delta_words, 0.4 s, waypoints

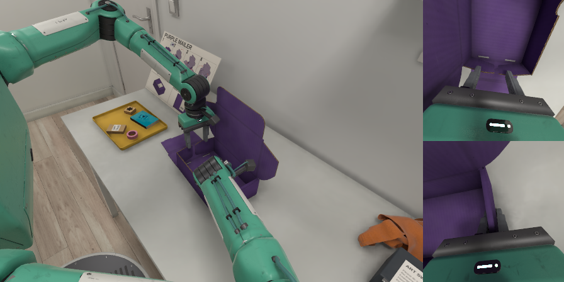R 96 639 461, 41 87 28, 55 1 -83, 16. L -39 580 668, 2 100 1, -86 2 -52, 58. Base. Camera 660, 1 65 76, 100 -2 0

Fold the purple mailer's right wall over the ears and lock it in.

R down 21 away 3 tipaway 1 tipright 1 L down 12 tipnear 1 tipleft 1 open 1 B500500500
